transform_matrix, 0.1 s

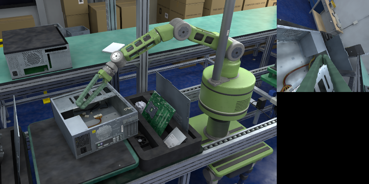R 93 991 1063, -22 79 -57, 17 60 78, 0. Camera -1045 1199 1846, 76 -37 -53, -44 -90 0
matrix: -0.960 0.165 -0.224 0.093 -0.082 0.603 0.794 0.991 0.267 0.780 -0.566 1.063; gripper: 0.000

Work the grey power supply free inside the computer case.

matrix: -0.960 0.165 -0.224 0.093 -0.082 0.603 0.793 0.993 0.266 0.780 -0.566 1.061; gripper: 0.001
